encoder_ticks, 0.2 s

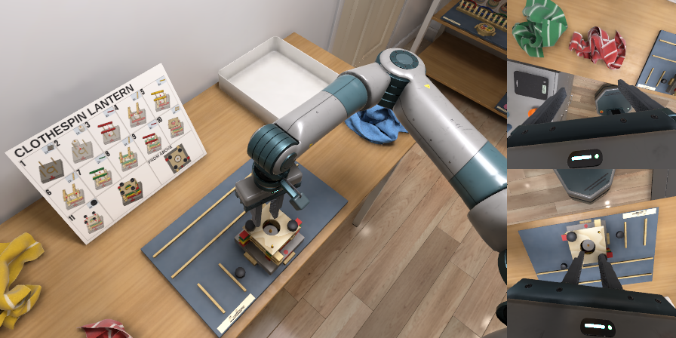R joints 91 51 -87 117 -88 93 -75, 536 -262 149, 0 0 -100, 64 77 0, 36. L joints 111 35 -98 80 -74 97 -135, 678 244 303, 0 0 -100, 0 -100 0, 128. Torso joints 726. Base. Camera 444 99 898, 18 -52 -83, -93 -37 3
3082,2633,1063,3378,1050,3111,1199,36,3316,2446,934,2961,1210,3156,515,128,726,0,0,2048

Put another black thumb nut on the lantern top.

3081,2512,1051,3342,1043,3100,903,36,3318,2446,935,2962,1212,3158,515,128,724,0,0,2048
